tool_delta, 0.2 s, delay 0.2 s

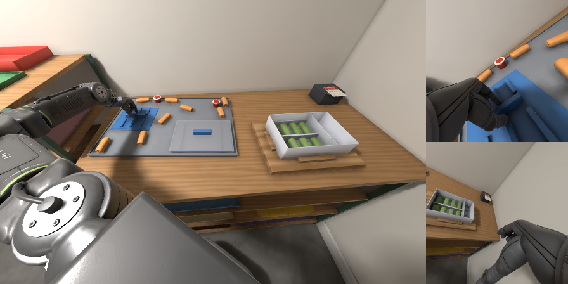R 454 83 42, 0 100 0, 54 0 84, 81, tips 13 -10 103, 18 89 104, 3 90 105, -11 90 102, -24 88 86. L -389 439 573, 18 98 0, -2 0 -100, 12, tips 13 -22 105, 13 -56 106, 5 -37 63, -8 -34 56, -18 -33 50. Base. Head 33 48. Camera 473, 0 75 66, 100 0 0

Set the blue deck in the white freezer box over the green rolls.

R500500500 L501500500500500500491t500494500i500506500m500500500r500500500l500500500 B500500500
